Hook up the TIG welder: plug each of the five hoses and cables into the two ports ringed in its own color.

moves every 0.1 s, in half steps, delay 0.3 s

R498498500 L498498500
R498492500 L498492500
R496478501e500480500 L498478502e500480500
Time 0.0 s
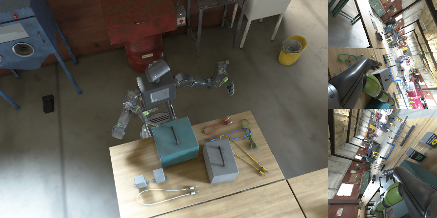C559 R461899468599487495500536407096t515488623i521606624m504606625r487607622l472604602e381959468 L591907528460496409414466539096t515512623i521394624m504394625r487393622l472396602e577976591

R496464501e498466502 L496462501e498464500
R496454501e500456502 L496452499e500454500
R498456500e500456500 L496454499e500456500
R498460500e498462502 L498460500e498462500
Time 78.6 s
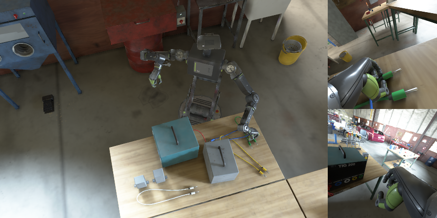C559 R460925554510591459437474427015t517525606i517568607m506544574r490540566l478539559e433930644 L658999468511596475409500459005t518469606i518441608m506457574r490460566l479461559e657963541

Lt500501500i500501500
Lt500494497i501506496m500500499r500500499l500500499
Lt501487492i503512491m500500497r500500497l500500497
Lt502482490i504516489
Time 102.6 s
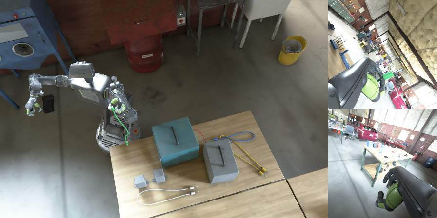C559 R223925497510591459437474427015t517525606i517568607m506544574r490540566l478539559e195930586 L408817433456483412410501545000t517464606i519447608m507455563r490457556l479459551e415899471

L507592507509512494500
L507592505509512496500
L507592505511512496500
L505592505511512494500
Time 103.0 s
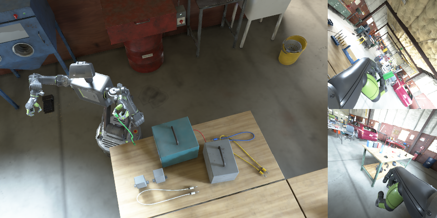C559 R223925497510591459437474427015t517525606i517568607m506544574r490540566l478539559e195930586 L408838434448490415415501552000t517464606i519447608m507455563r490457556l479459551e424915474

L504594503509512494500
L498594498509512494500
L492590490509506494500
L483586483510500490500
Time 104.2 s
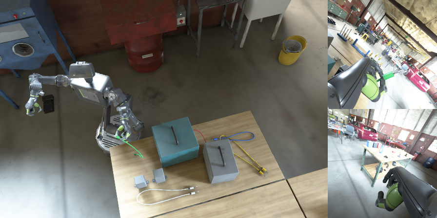C559 R222925497510591459437474427015t517525606i517568607m506544574r490540566l478539559e195930586 L398896423447518417417508555000t517464606i520447608m507455563r490457556l478458550e418964482

L504570476515480483500e510516522
L515560483517478485500e512508514
L514536490510484490500
L506512499505494497500
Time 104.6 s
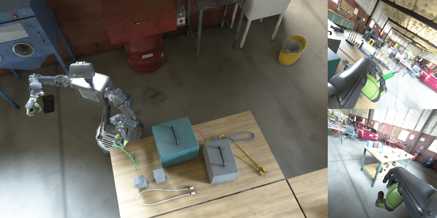C559 R222925497510591459437474427015t517525606i517568607m506544574r490540566l478539559e195930586 L394913415460530413412515545000t517465606i519447608m507455562r489457555l478458550e416972488

hold
hold
hold
hold
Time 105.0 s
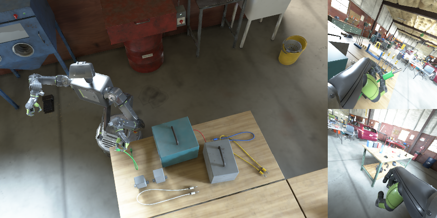C559 R222925497510591459437474427015t517525606i517568607m506544574r490540566l478539559e195930586 L397920413470538412409517538000t517465606i519447608m507455562r489457555l478458551e418973490

hold
L500496500
hold
L502498500
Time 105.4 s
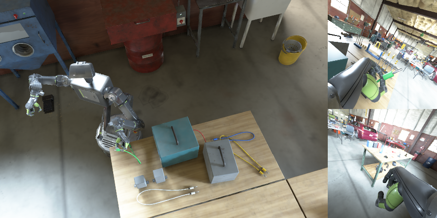C559 R222925497510591459437474427015t517525606i517568607m506544574r490540566l478539559e195930586 L397920413470538412409517538000t517465606i519447608m507455562r489457555l478458551e418973490

hold
hold
hold
hold
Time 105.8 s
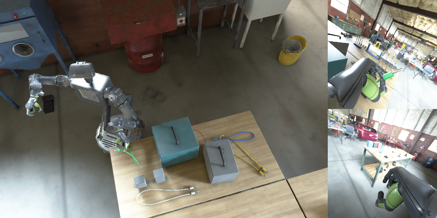C559 R222925497510591459437474427015t517525606i517568607m506544574r490540566l478539559e195930586 L397920412470538412409517538000t517465606i519447608m507455562r489457555l478458551e418973490

hold
L515526497507488493500
L528554491515478485500
L535564486519474483500
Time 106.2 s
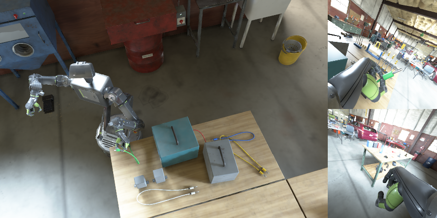C559 R222925497510591459437474427015t517525606i517568607m506544574r490540566l478539559e195930586 L397920412470538412409517538000t517465606i519447608m507455562r489457555l478458551e418973490

L535564486519474483500e512500512
L536566491519474483500e514498513
L540566493519474483500
L543566500519474485500
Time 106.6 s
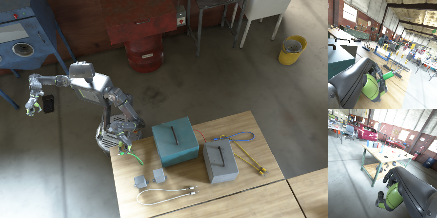C559 R222925497510591459437474427015t517525606i517568607m506544574r490540566l478539559e195930586 L403931410488550414406522526000t517465606i519447608m507455562r489457555l478458551e419974492

L546566506519474487500
L550568515520474490500e511506518
L553568520520474492500e514506523
L556568525518474493500e512506525
